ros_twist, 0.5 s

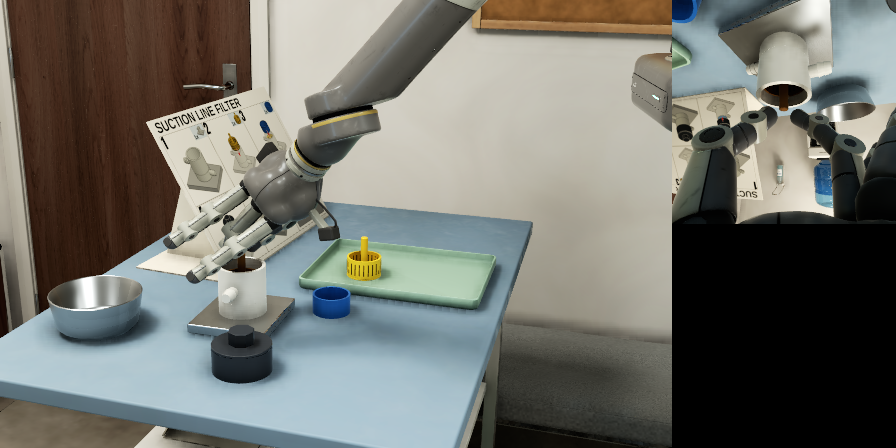R 739 124 976, 54 -34 -77, 56 83 3, 15, tips 0 -20 176, 30 124 158, 0 18 178, -30 122 159. Base. Camera 495 1315 1394, 9 -95 -31, -100 -9 1

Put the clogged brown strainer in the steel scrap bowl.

twist: {linear: {x: 0.000, y: -0.001, z: -0.027}, angular: {x: 0.00, y: 0.00, z: 0.00}}
gripper: {position: 0.000}
thumb: {thumb_x: 0.000, thumb_y: 0.018, thumb_z: -0.006}
index: {index_x: 0.000, index_y: -0.013, index_z: 0.009}
middle: {middle_x: 0.000, middle_y: -0.025, middle_z: -0.009}
ring: {ring_x: 0.000, ring_y: -0.013, ring_z: 0.010}
cmd_vel: {linear: {x: 0.000, y: 0.000}, angular: {z: 0.000}}
